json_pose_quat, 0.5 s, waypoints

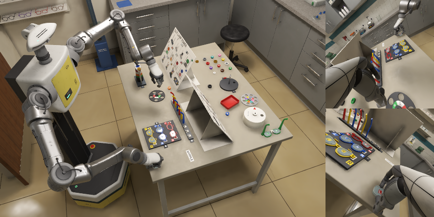R 642 -253 8, 0 0 -100, 87 49 0, 13, tips 17 31 122, 18 72 123, 7 48 71, -11 45 63. L 570 270 153, 0 -1 -100, -72 70 0, 15, tips 16 -29 122, 18 -72 123, 7 -47 80, -11 -44 71. Base. Camera 888 -948 1298, -16 65 -74, 98 16 -7
{"right": {"position": [0.642, -0.253, 0.008], "rotation": [0.001, -0.505, -0.863, 0.000], "gripper": 0.013, "thumb": [0.017, 0.031, 0.122], "index": [0.018, 0.072, 0.123], "middle": [0.007, 0.048, 0.071], "ring": [-0.011, 0.045, 0.063]}, "left": {"position": [0.570, 0.270, 0.153], "rotation": [0.002, 0.388, -0.922, 0.002], "gripper": 0.015, "thumb": [0.016, -0.029, 0.122], "index": [0.018, -0.072, 0.123], "middle": [0.007, -0.047, 0.080], "ring": [-0.011, -0.044, 0.071]}, "base": [0.000, 0.000, 0.000]}

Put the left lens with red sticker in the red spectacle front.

{"right": {"position": [0.627, -0.256, 0.069], "rotation": [0.000, -0.525, -0.851, 0.000], "gripper": 0.000, "thumb": [0.016, 0.034, 0.121], "index": [0.018, 0.069, 0.122], "middle": [0.007, 0.048, 0.070], "ring": [-0.011, 0.045, 0.062]}, "left": {"index": [0.017, -0.071, 0.123], "ring": [-0.011, -0.043, 0.071]}}
